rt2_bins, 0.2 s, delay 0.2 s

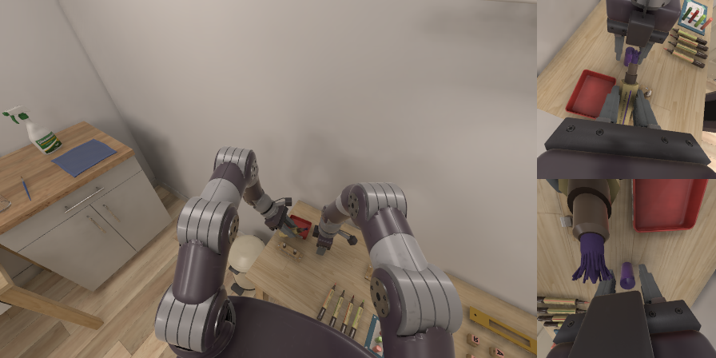R 462 -34 36, 0 0 -100, 100 1 0, 44. L 461 88 85, 0 -71 -71, -100 -1 1, 27. Base. Camera 19 28 845, 64 23 -73, 34 -94 0

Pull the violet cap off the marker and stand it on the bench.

0 128 127 134 128 128 128 136 128 128 128 128 128 128 255 128 128 128
